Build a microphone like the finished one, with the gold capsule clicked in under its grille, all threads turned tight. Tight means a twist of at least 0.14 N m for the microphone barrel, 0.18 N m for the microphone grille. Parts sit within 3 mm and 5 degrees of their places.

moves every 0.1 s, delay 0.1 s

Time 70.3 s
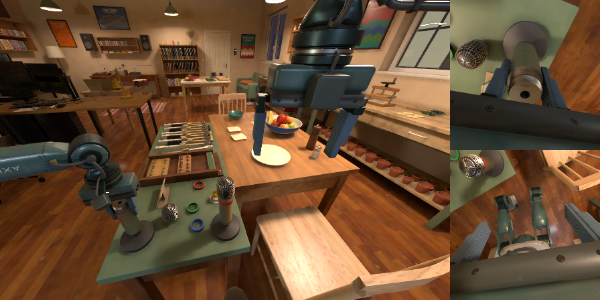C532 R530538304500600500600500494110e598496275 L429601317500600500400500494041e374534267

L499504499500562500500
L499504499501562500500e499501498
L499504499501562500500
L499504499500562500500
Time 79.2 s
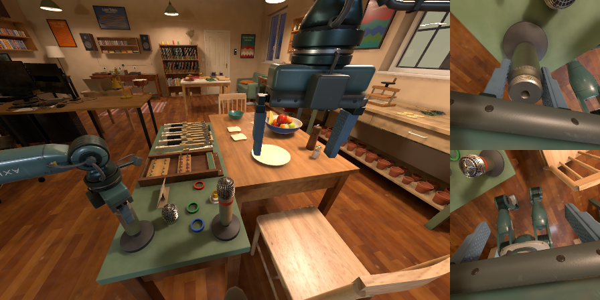C532 R530538304500600500600500494110e598496275 L429602316500600500578500438051e374536267

hold
L500500501500496500500
L500500500500475500500
L500500500499452500500e500497500
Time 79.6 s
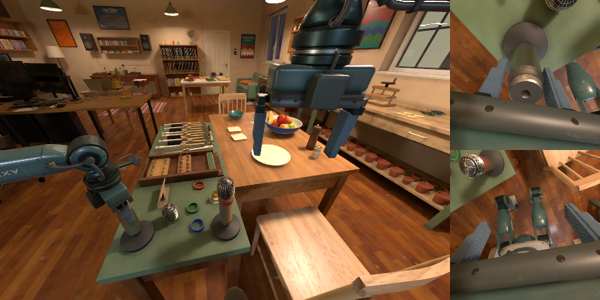C532 R530538304500600500600500494110e598496275 L429602317500600500582500442051e374537266

L500500500499441499500
L500500501500439500500
L500501500500438500500
L500501499500438500500e500499500
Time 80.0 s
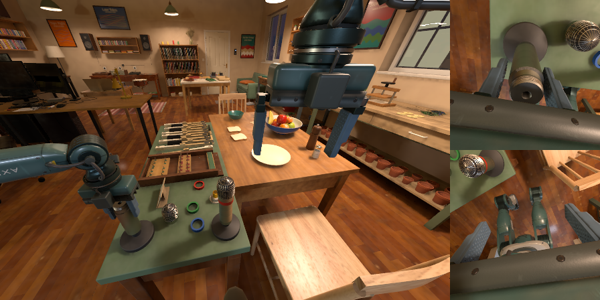C532 R530538304500600500600500494110e598496275 L429601317500600500597500522051e374536266

L500500500500437499500
L500499500500438499500
L500500500499439500500e500497500
L500500500499438500500
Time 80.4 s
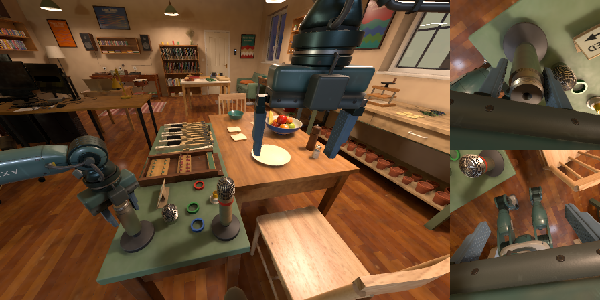C532 R530538304500600500600500494110e598496275 L429602316500600500532500595051e374536266

L500500500500438500500
L500500500500438500500
L500500500500439500500e500498500
L500500500500438500500
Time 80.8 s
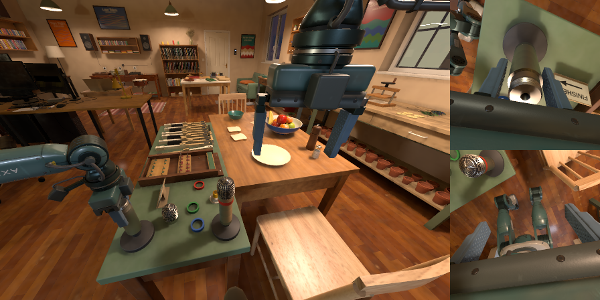C532 R530538304500600500600500494110e598496275 L429602316500600500456500590051e374536266

L500500500500438500500
L500500500500438499500e501498500
L500500500500438499500
L500500500500438500500
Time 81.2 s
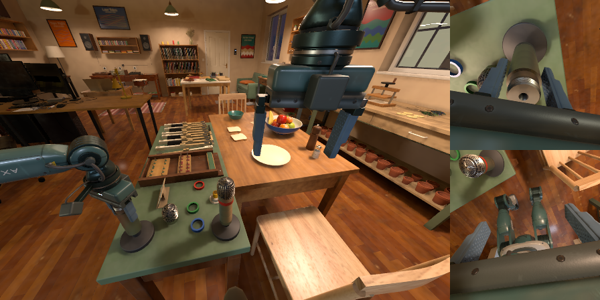C532 R530538304500600500600500494110e598496275 L429602316500600500403500522051e374535266

L500500500499438500500
L500500500499438500500e501497501
L500500500500438500500
L500500500500438500500
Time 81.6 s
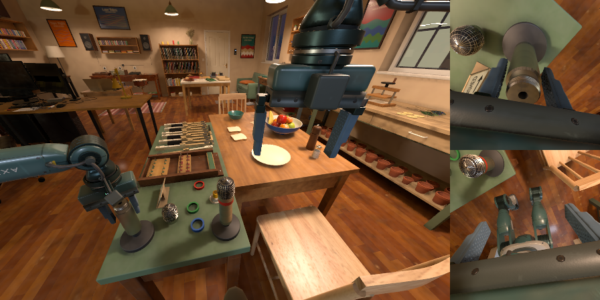C532 R530538304500600500600500494110e598496275 L429602316500600500422500438051e374535267

L500501500500438499500
L500500500500438499500e500497499
L500500500499439500500
L500500500499442500460
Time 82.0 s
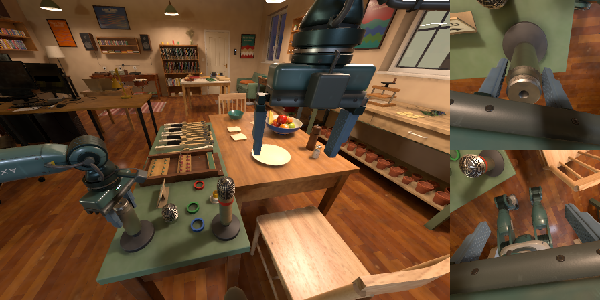C532 R530538304500600500600500494110e598496275 L429602316500600501500501400051e374535266

L500500500500462500460
L500500500500485500460
L500500500500498500490
L500500500500504500490
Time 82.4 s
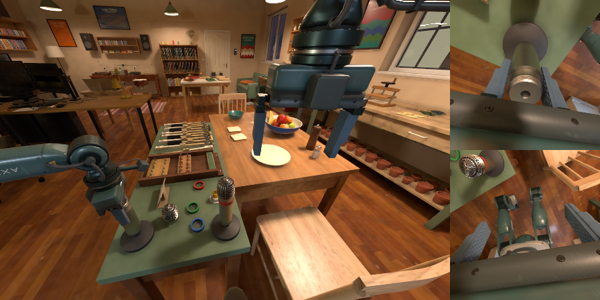C532 R530538304500600500600500494110e598496275 L429602317500600500543500410041e374535267

L500502500500525500490
L500503500500548500500
L500504500500560500500e500499500
L500504499500562500500e500499500
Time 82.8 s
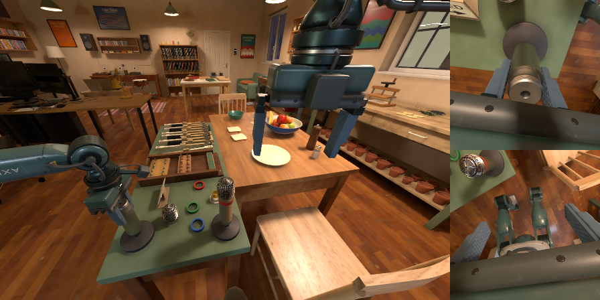C532 R530538304500600500600500494110e598496275 L429602317500600500499500400041e374535267

L500504499501562500500e500502500
L500504499501563500500e500503500
L500504499501563500500e500503500
L500504498501563500500e499501498
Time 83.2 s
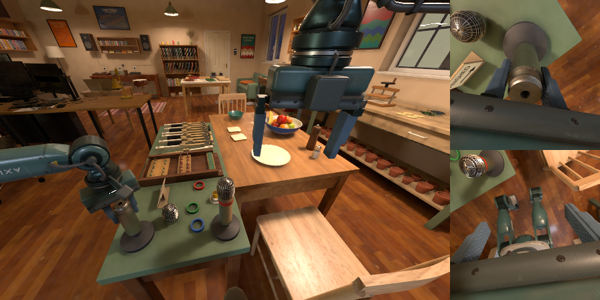C532 R530538304500600500600500494110e598496275 L429602317500600499422500438041e374535267

L500504498501563500500
L500504498501563500500
L499504498501563500500
L499504498501563500500e499501498
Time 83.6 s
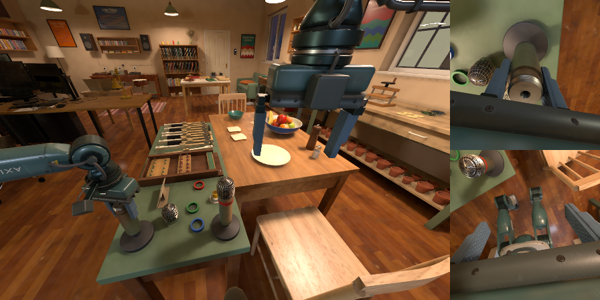C532 R530538304500600500600500494110e598496275 L429602317500600499403500523041e374535267

L499504499501562500500e499500498
L499504499501563500500e499501498
L498504499501563500500e499503498
L498504499501562500500e498502497
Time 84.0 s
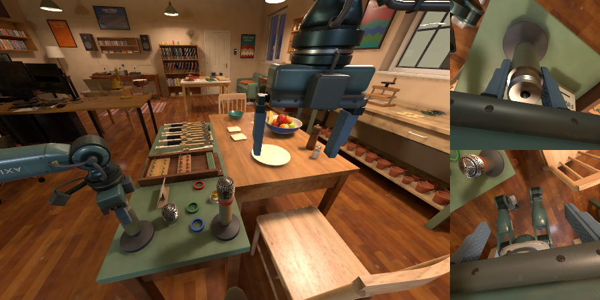C532 R530538304500600500600500494110e598496275 L429602317500600500457500590041e374535267

L498504499501563500500e498502497
L498504499501563500500e499503498
L498504500501563500500e499502498
L498504500501562500500
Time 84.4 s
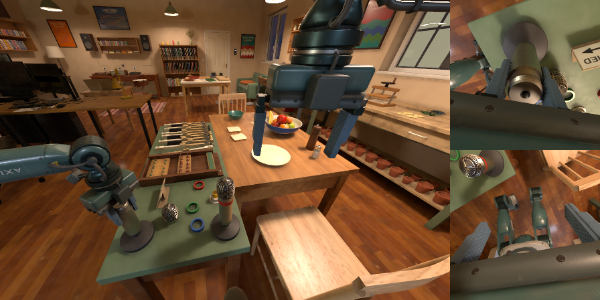C532 R530538304500600500600500494110e598496275 L429602317499600500553501585041e374535267

L498504500501563499500
L498504500501563499500
L498504500501563499500e499500497
L499504500501562499500
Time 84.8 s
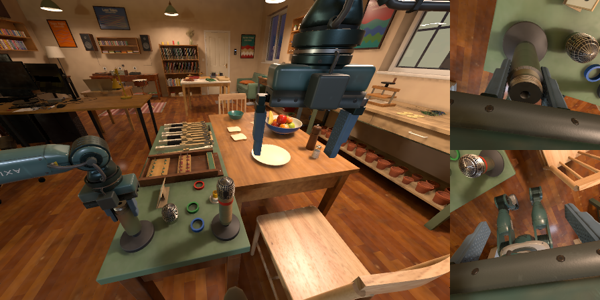C532 R530538304500600500600500494110e598496275 L429602316499600500599501511041e374535267

L499502501501563500500
L499500500500559499500
L500500500500537499500
L500500500500515500500
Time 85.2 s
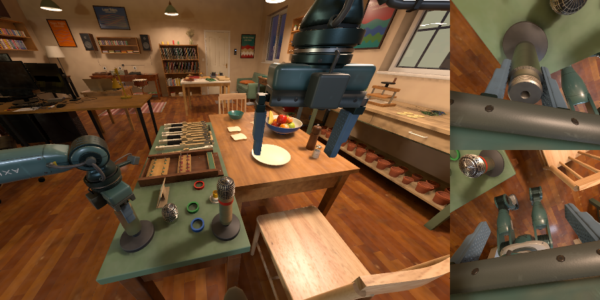C532 R530538304500600500600500494110e598496275 L429602316499600500580500439041e374536267

hold
hold
L500500500500500499510
L500500500500500499509
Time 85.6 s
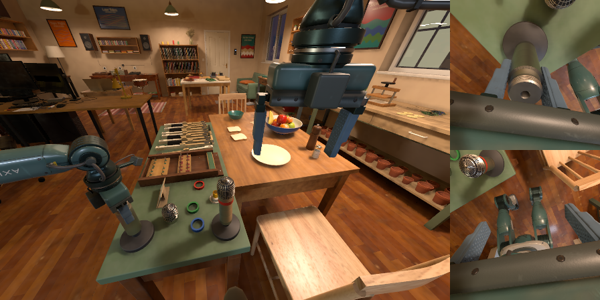C532 R530538304500600500600500494110e598496275 L429602316500600500578500437044e374536267

hold
hold
L500500500500496500500
L500500500500475500500
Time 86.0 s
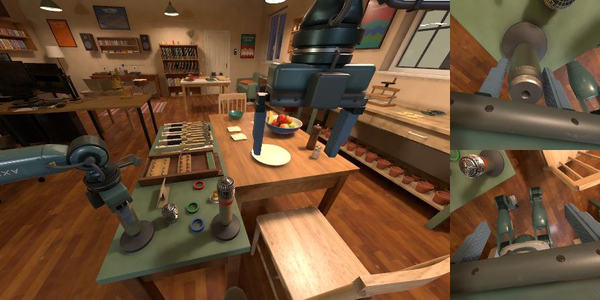C532 R530538304500600500600500494110e598496275 L429602316500600500579500439050e374536266

L500500500500452500500e501497501
L500500500500440500500
L500500501500438500500
L500501500499438500500
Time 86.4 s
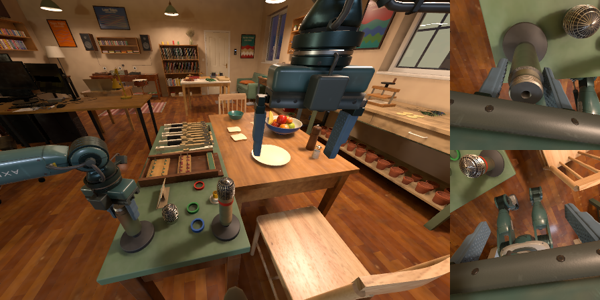C532 R530538304500600500600500494110e598496275 L429603316500600500599500512050e374536267

L500500500499439500500e500498500
L500499500500439499500
L500499500500438500500
L500500500500437500500e500498500
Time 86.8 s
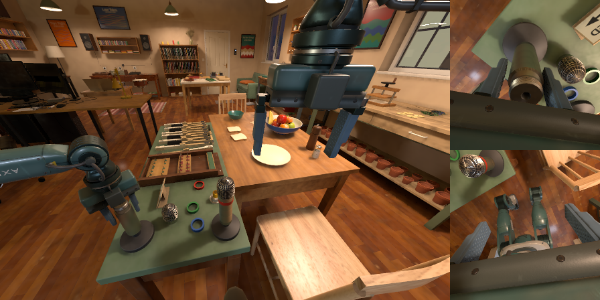C532 R530538304500600500600500494110e598496275 L429602316500600500553500585050e374536267

L500501500500438500500
L500500500500438499500
L500500500500439499500e500498499
L500500500500438500500
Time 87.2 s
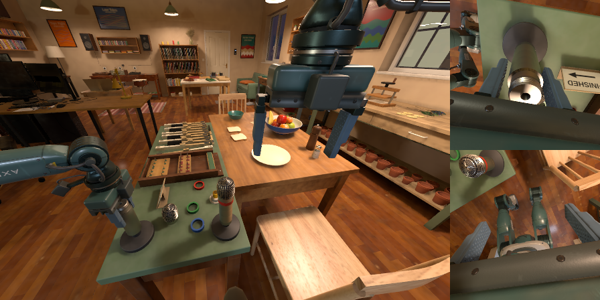C532 R530538304500600500600500494110e598496275 L429602316500600500477500597050e374536266

L500500500499438500500
L500500500499438500500
L500500500500438500500
L500500500500439500500e500496499
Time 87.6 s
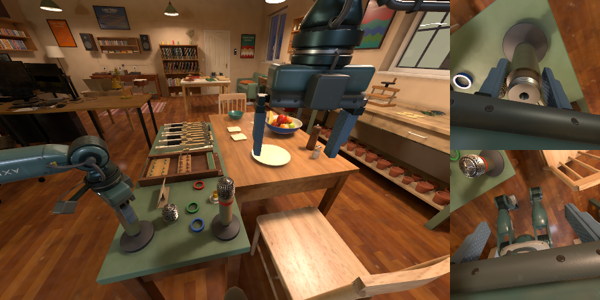C532 R530538304500600500600500494110e598496275 L429602316500600500406500533050e374536267

L500500500500438499500
L500500500500438500500
L500500500499438500500
L500500500499439500500
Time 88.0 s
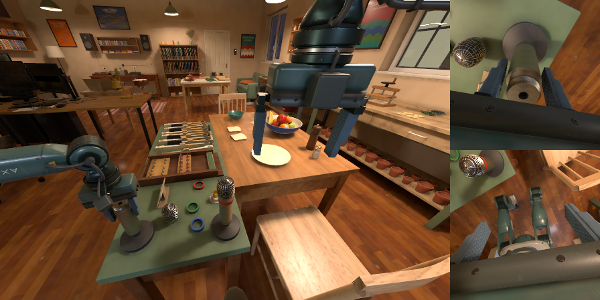C532 R530538304500600500600500494110e598496275 L429602316500600500410500456050e374535266

L500500500500439500500e500497500
L500500500500438500500
L500500500500437500500
L500501500500438499500
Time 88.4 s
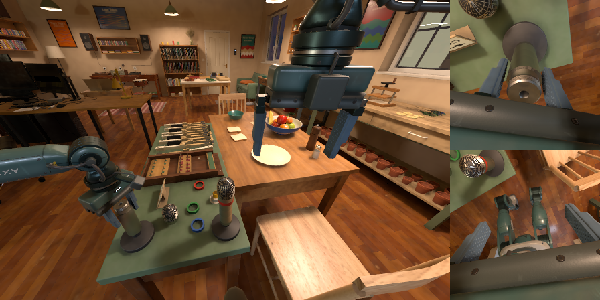C532 R530538304500600500600500494110e598496275 L429602316500600500477500403050e374535267

L500500500500442499460e500498499
L500500500499463500460
L500500500500486500460
L500500500500497500460
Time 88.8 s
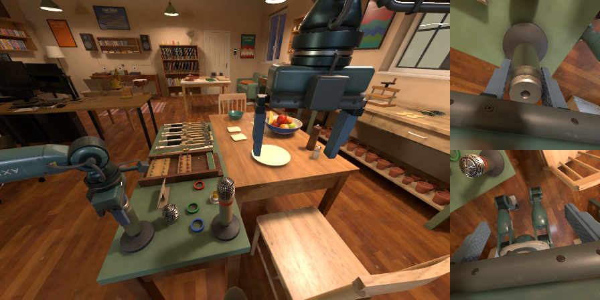C532 R530538304500600500600500494110e598496275 L429602316500600500543500410042e374534267

L500500500500504500490
L500502500500525500490
L500504500500548500490
L500504500500560500500
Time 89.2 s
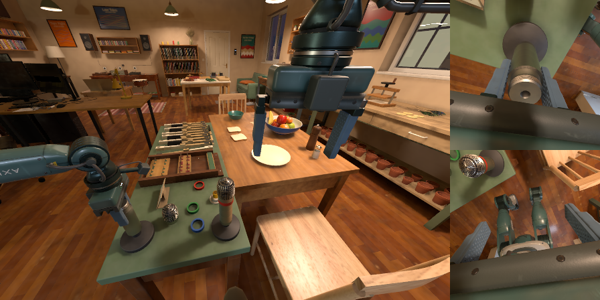C532 R530538304500600500600500494110e598496275 L429602317500600500521500402042e374535267

L500504500501562500500e500499499
L500504499501562500500
L500504499501562500500
L500504499501562500500
